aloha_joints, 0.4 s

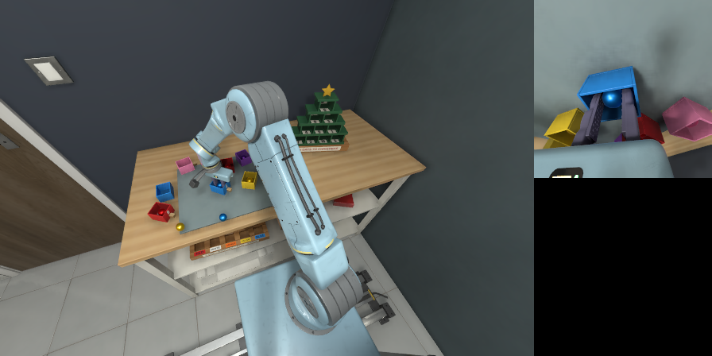R joints -13 39 13 100 -25 50 59, 547 200 43, 0 0 -100, 64 77 0, 27. Torso joints 440. Base. Camera 14 160 626, 63 -21 -75, -32 -95 0
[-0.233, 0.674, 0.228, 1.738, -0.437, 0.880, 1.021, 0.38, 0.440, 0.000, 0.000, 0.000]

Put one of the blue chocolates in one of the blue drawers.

[-0.234, 0.682, 0.225, 1.741, -0.436, 0.866, 1.027, 0.58, 0.440, 0.000, 0.000, 0.000]
